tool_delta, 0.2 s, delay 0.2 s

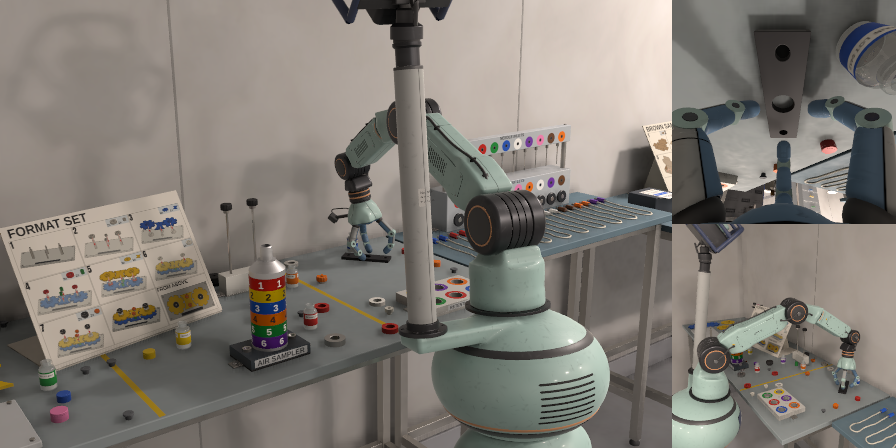R 87 671 2065, 21 98 -7, 72 -11 68, 60, tips 0 -38 139, 33 19 139, -33 19 139. Base. Camera 1539, -1 27 96, 100 2 0

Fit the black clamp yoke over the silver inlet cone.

R502499514500500500489t500505498i494497497m506497497 B500500500
